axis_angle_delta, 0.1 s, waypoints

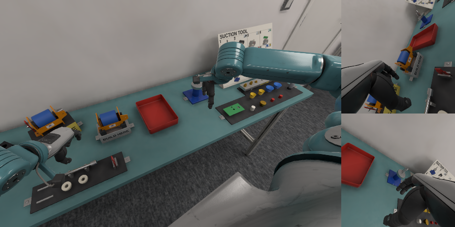R 408 -407 181, -12 1 -99, 85 -52 -11, 71, tips 15 4 124, 21 90 126, 4 89 125. L 492 89 141, 25 3 -97, -76 62 -18, 38, tips 16 -12 124, 15 -86 126, 6 -44 74. Base. Head -33 48. Camera 112 -43 584, 57 -36 -74, -54 -84 0

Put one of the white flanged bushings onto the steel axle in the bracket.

right position: 0.0 0.0 0.0; rotation: -0.91 -0.27 -0.30 0.2; gripper: 7.1; thumb: 0.0 0.0 0.0; index: 0.0 0.0 0.0; middle: 0.0 0.0 0.0
left position: -2.7 3.0 -1.8; rotation: 0.77 -0.27 -0.58 12.2; gripper: 2.9; thumb: 0.0 -0.5 0.0; index: 0.0 0.9 0.0; middle: 0.0 0.0 0.1
base: 0.0 0.1 0.0
head: 0.1 0.0
